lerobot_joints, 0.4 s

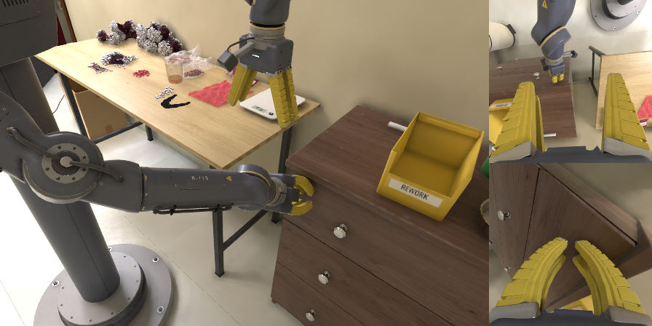R joints 47 -7 -73 40 -113 20 -155, 699 233 715, 45 69 -56, -15 68 72, 13. L joints 87 35 -94 103 118 -103 173, 578 159 982, 0 0 -100, -95 30 0, 110. Camera 761 -379 1292, -29 73 -62, 92 40 3
{"right_j1.pos": 47.0, "right_j2.pos": -7.3, "right_j3.pos": -72.9, "right_j4.pos": 39.8, "right_j5.pos": -113.4, "right_j6.pos": 19.8, "right_j7.pos": -155.0, "right_grip.pos": 11, "left_j1.pos": 87.2, "left_j2.pos": 34.8, "left_j3.pos": -94.2, "left_j4.pos": 102.9, "left_j5.pos": 118.4, "left_j6.pos": -102.5, "left_j7.pos": 172.5, "left_grip.pos": 100}

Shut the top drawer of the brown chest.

{"right_j1.pos": 45.9, "right_j2.pos": -0.4, "right_j3.pos": -73.5, "right_j4.pos": 52.0, "right_j5.pos": -128.5, "right_j6.pos": 23.6, "right_j7.pos": -140.0, "right_grip.pos": 49, "left_j1.pos": 87.1, "left_j2.pos": 34.8, "left_j3.pos": -94.2, "left_j4.pos": 103.0, "left_j5.pos": 118.3, "left_j6.pos": -102.5, "left_j7.pos": 172.6, "left_grip.pos": 100}
